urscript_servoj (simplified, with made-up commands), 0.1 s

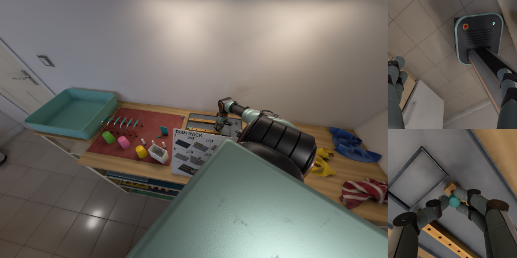R joints -3 54 60 59 -70 -107, 343 -650 930, 0 0 -100, 15 99 0, 6, tips 0 -12 145, 12 11 147, -12 12 147. L joints -50 14 133 12 -85 90, 145 259 948, -5 -4 -100, -16 -99 4, 126, tips 0 75 145, 12 -74 147, -12 -74 147. Torso joints 926. Base. Head -50 51. Camera 99 -60 1682, 40 -48 -78, -77 -64 0
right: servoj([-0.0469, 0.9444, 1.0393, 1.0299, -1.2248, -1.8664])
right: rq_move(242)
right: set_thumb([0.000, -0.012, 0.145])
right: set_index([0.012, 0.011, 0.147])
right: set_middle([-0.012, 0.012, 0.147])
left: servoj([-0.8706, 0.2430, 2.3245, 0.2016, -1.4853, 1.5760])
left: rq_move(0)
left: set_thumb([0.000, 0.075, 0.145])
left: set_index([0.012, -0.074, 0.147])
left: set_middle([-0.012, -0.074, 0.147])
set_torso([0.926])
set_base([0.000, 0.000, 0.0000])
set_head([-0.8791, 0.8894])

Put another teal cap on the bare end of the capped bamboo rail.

right: servoj([-0.0290, 0.9308, 1.0144, 1.0164, -1.2218, -1.8823])
right: rq_move(255)
right: set_thumb([0.000, -0.005, 0.143])
right: set_index([0.012, 0.006, 0.146])
right: set_middle([-0.012, 0.004, 0.144])
set_base([0.000, 0.000, -0.0001])
set_head([-0.8780, 0.8893])
